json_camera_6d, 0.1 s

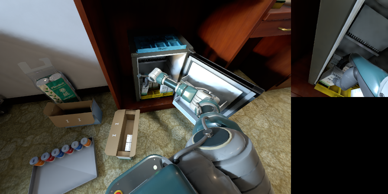R -1 -113 875, -18 57 80, -17 -82 55, 33, tips 16 21 124, 24 69 125, 7 69 125, -10 43 56, -22 42 51. Base. Head -32 52. Camera 938, 0 -61 -79
{"arm": {"position": [-0.001, -0.113, 0.875], "rotation": [-0.969, 0.035, -0.246, -0.169, -0.819, 0.549], "gripper": 0.033, "thumb": [0.016, 0.021, 0.124], "index": [0.024, 0.069, 0.125], "middle": [0.007, 0.069, 0.125], "ring": [-0.010, 0.043, 0.056], "little": [-0.022, 0.042, 0.051]}, "base": [0.000, 0.000, 0.000], "head": [-0.558, 0.907]}

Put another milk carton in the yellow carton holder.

{"arm": {"position": [-0.001, -0.112, 0.877], "rotation": [-0.968, 0.035, -0.247, -0.169, -0.819, 0.548], "gripper": 0.018, "thumb": [0.018, 0.055, 0.113], "index": [0.021, 0.053, 0.120], "middle": [0.006, 0.053, 0.119], "ring": [-0.011, 0.043, 0.056], "little": [-0.021, 0.042, 0.051]}, "base": [0.000, 0.000, 0.000], "head": [-0.556, 0.906]}
